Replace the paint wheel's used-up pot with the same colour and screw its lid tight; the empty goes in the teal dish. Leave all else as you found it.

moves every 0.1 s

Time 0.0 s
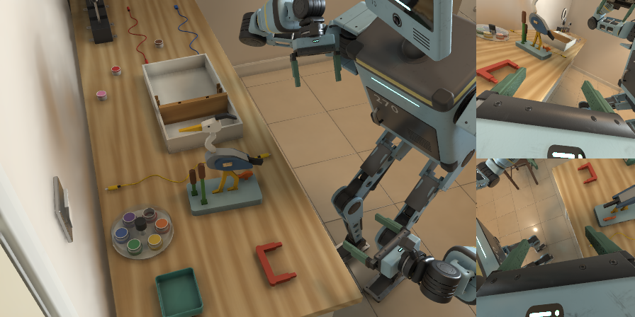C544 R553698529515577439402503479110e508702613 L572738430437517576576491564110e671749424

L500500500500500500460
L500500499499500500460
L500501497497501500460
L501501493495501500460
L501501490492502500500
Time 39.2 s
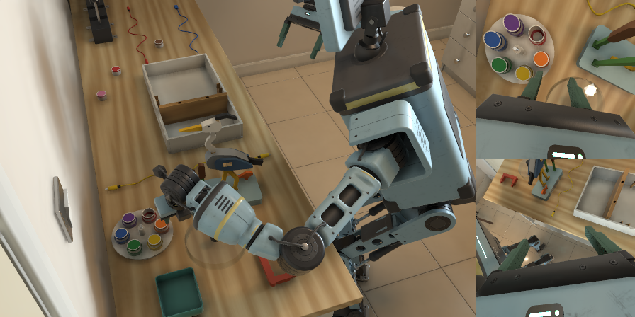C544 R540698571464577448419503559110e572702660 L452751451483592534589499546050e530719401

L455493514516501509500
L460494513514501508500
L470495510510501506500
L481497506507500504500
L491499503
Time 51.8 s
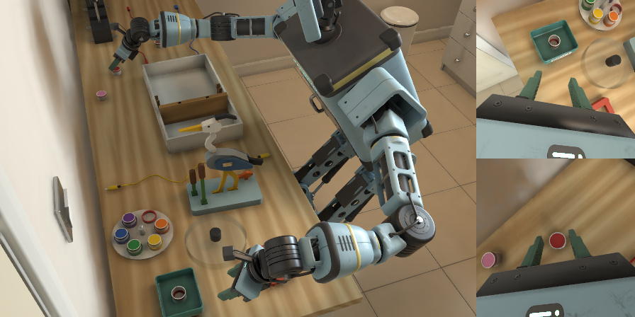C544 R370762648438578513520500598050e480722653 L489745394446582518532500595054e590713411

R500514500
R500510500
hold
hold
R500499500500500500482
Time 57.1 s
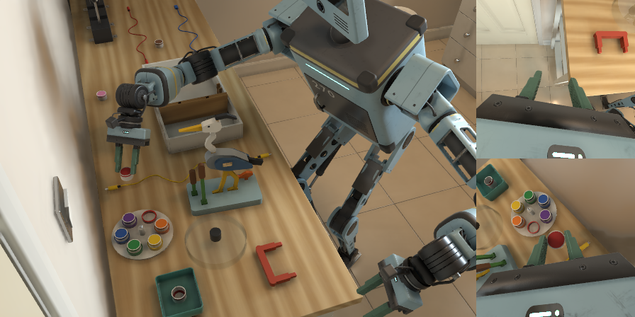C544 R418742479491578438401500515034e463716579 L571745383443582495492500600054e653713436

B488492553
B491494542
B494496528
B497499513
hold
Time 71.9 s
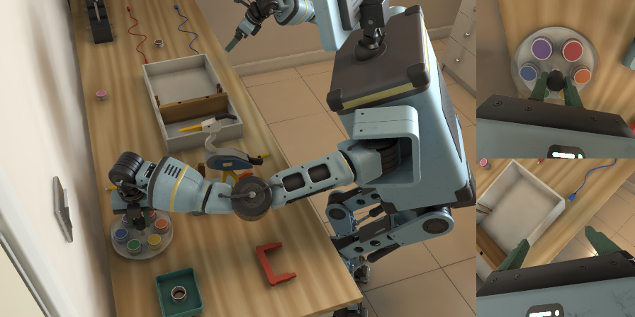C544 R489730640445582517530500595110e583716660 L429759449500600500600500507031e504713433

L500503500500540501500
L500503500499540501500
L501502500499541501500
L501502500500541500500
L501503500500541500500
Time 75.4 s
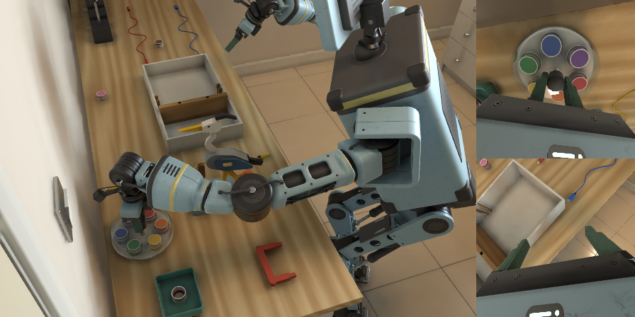C544 R489730640445582517530500595110e583716660 L429760449500600501504499600031e504710431

hold
L500501499500500500511
hold
hold
hold
L500500501500499500500
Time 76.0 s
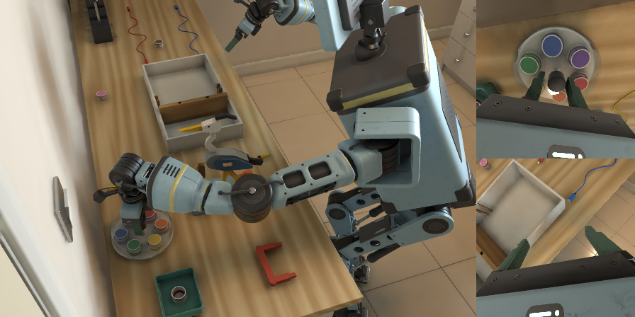C544 R489730640445582517530500595110e583716660 L429760448500600501504499600042e504710431

L500500500500483500500
L500500500500462500500
L500500500500449500500
L500500501500446500500
L500500500500445499500e500500502
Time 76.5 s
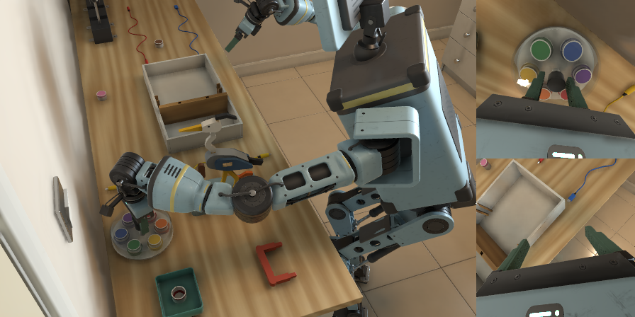C544 R489730640445582517530500595110e583716660 L429760449500600500432500574042e504711432

L500500500501445499500
L500500500501445500500
L500501500500445500500
L500500499500445500500
L500500500500446500500e500500500
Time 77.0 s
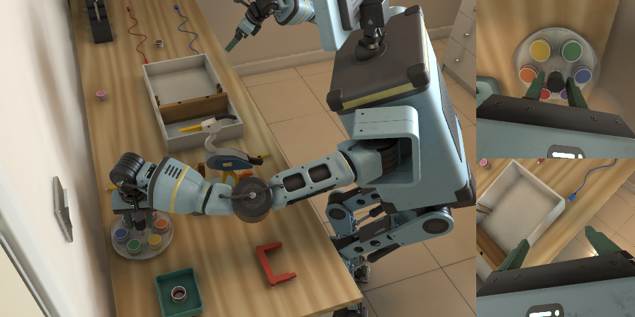C544 R489730640445582517530500595110e583716660 L429760449499600500402499479042e504713432

L500500500500446499500
L500500500501445499500
L500500500501445500500
L500500500500445500500
L500500500500445500500
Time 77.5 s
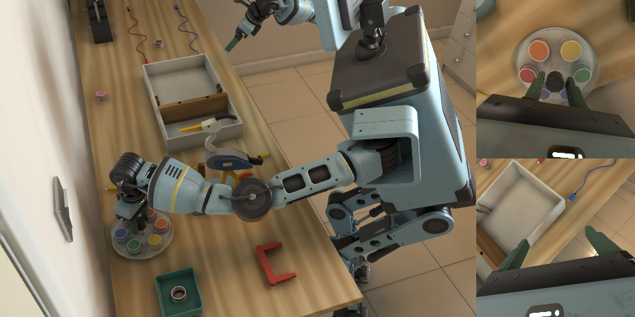C544 R489730640445582517530500595110e583716660 L429760449500600500458500409042e504714433

L500500500501446500500
L500500500501446500500
L500500500501445499500e500500501
L500500500500445499500
L500500500500445500500
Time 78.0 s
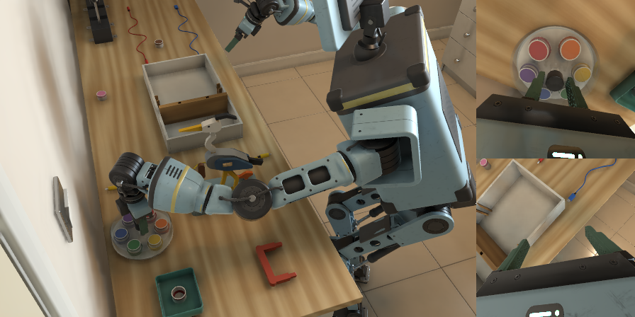C544 R489730640445582518530500595110e583716660 L429760449500600500564500423042e504715434

L500501501500445500500
L500500500501445500500
L500500500501446500500
L500500499500446500500
L500500500500445499500e501500502
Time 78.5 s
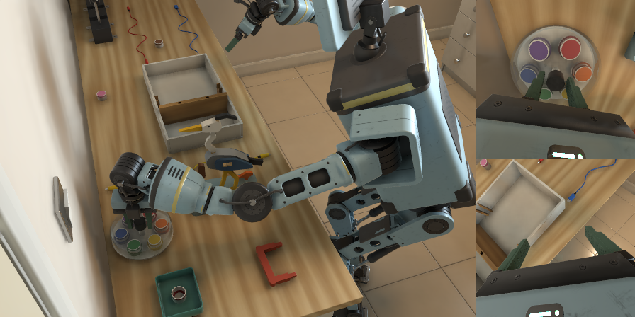C544 R489730640445582517530500595110e583716660 L429760449499600500600501505042e504718436

L500500500501445500500
L500500500500445500500
L500500500500446499500
L500500500500462500500
L500500500500484500500
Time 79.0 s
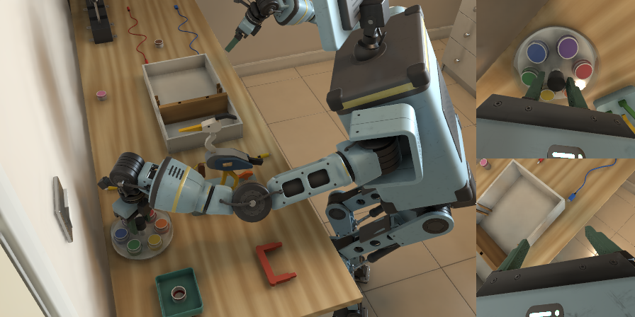C544 R489730640445582517530500595110e583716660 L429760449500600500553500585042e504719438

hold
L500500500500500500460
L500500500500500500460
L500500500500500500461
hold
L499500500500501501500
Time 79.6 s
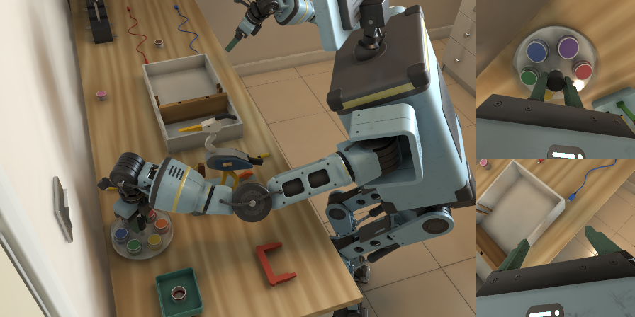C544 R489730640445582517530500595110e583716660 L429760449500600500553500585031e504719438

L499500500500517501500
L499500500500539500500
L499500500499551500500
L500500500499554501500
L500500500500555501500
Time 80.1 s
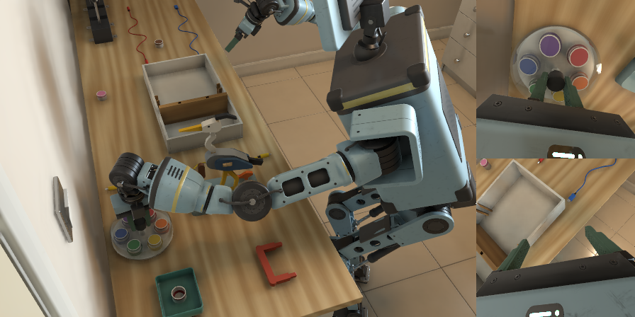C544 R489730640445582517530500595110e583716660 L429760449500600500595500532031e504718437

L500500500500555501500e501495493
L500500500499555501500
L500500500499555501500
L501500500500554501500
L501500500500555501500
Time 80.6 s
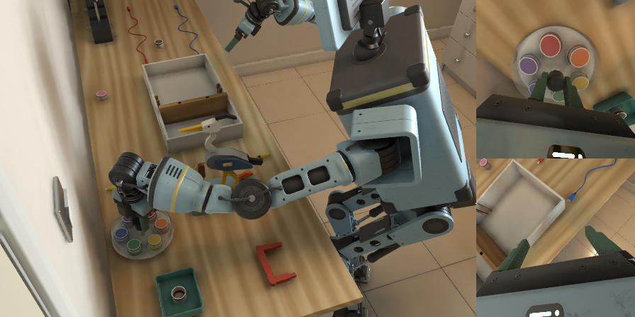C544 R489730640445582517530500595110e583716660 L429760449500600500576500435031e504716435

L501500500500555501500
L501500499500555500500
L501500499500554500500
L501500499500554500500
L501500498500555500500e500494495
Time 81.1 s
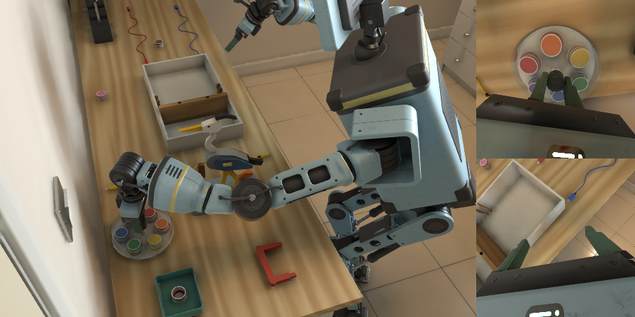C544 R489730640445582517530500595110e583716660 L429760449500600500493500400031e504715434

L501500498500555500500
L501500498499554500500
L500500498499554500500
L500500497499554501500
L500500497499555501500
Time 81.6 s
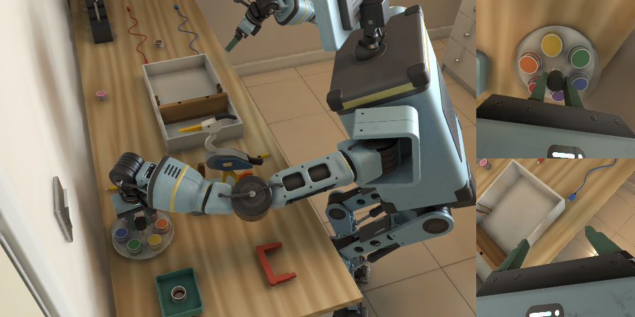C544 R489730640445582517530500595110e583716660 L429760449500600501407501464031e504713433

L500500498499555501500
L499500498499555501500
L499500498499555502500
L499500498499554502500e501495494
L499500498500554502500
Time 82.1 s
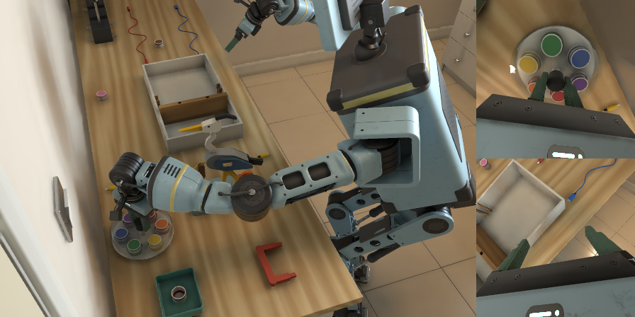C544 R489730640445582517530500595110e583716660 L429760449501600500422501562031e504711432

L498500498500555501500
L499500499500555501500
L499500499500554501500
L499500499500538501500
L499500500501516501500
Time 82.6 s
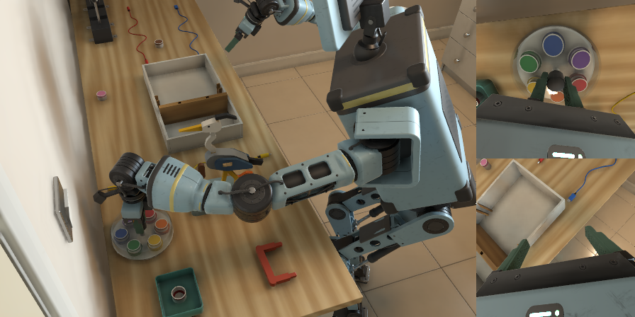C544 R489730640445582517530500595110e583716660 L429760449500600500504500600031e504710432

hold
hold
L499500500500500500511
hold
hold
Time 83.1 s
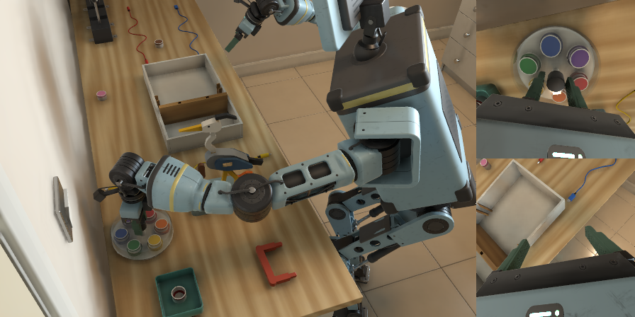C544 R489730640445582517530500595110e583716660 L429760449500600500508500600042e504710432

hold
L500500500501493500500
L500500500501472500500
L500500500500453500500
L500500500500446500500e500500499
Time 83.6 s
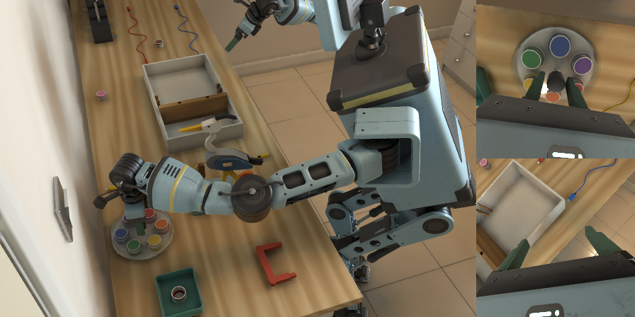C544 R489730640445582517530500595110e583716660 L429760449500600500480500598042e504711432

L500500500500445500500
L500500500500445500500
L500500501501445500500
L500500500501445499500
L500500499501445499500
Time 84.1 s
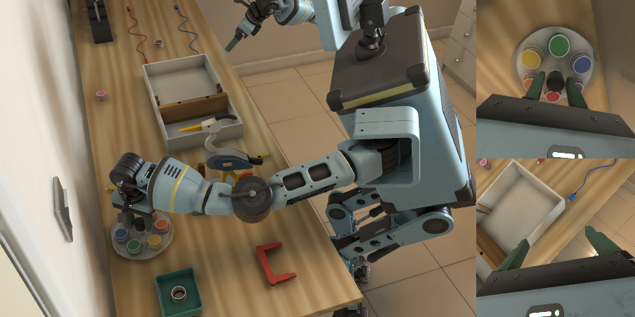C544 R489730640445582517530500595110e583716660 L429760449500600501403500523042e504712432

L500500500500445500500
L500500501500445500500e500501500
L500500500500445499500
L500500499501445499500
L501501500501445500500
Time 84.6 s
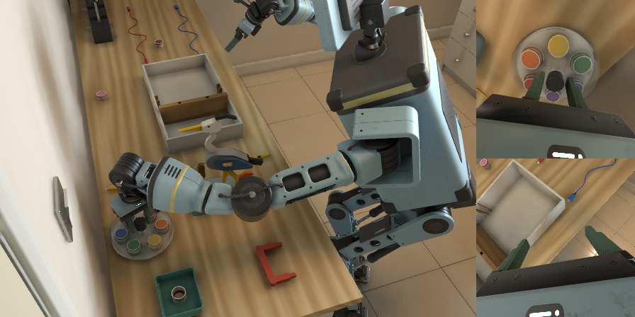C544 R489730640445582517530500595110e583716660 L429760449500600501431500428042e504713433

L500500500500445500500
L500500500500445500500
L500500501500445500500e500501501
L500500500501445499500
L500499499501445500500
